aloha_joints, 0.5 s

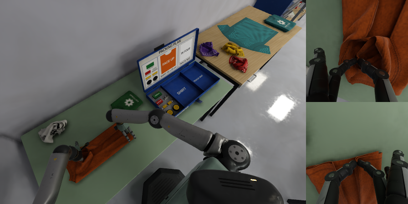R joints 88 -14 -131 35 -69 39 -38, 603 -3 27, -18 -1 -98, -98 -2 18, 0, tips 0 -10 145, 23 89 140, 0 7 148, -23 78 145. L joints 91 40 -114 75 -57 -5 127, 665 336 38, 24 5 -97, -97 -1 -24, 0, tips 0 10 146, 23 -85 143, 0 -7 148, -23 -85 142. Torso joints 744. Base. Camera 213 91 1053, 38 -35 -85, -65 -76 3
[1.581, 0.705, -1.994, 1.312, -0.999, -0.082, 2.218, 0.00, 0.000, 0.010, 0.146, 0.023, -0.085, 0.143, 0.000, -0.007, 0.148, -0.023, -0.085, 0.142, 1.528, -0.241, -2.291, 0.612, -1.206, 0.675, -0.655, 0.00, 0.000, -0.010, 0.145, 0.023, 0.089, 0.140, 0.000, 0.007, 0.148, -0.023, 0.078, 0.145, 0.744, 0.000, 0.000, 0.000]

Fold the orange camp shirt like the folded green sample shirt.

[1.581, 0.700, -1.993, 1.299, -0.999, -0.076, 2.212, 0.00, 0.000, 0.004, 0.141, 0.023, -0.092, 0.138, 0.000, 0.004, 0.141, -0.023, -0.097, 0.134, 1.524, -0.252, -2.311, 0.590, -1.203, 0.697, -0.659, 0.00, 0.000, -0.005, 0.141, 0.023, 0.092, 0.138, 0.000, -0.004, 0.140, -0.023, 0.090, 0.139, 0.744, 0.000, 0.000, 0.000]
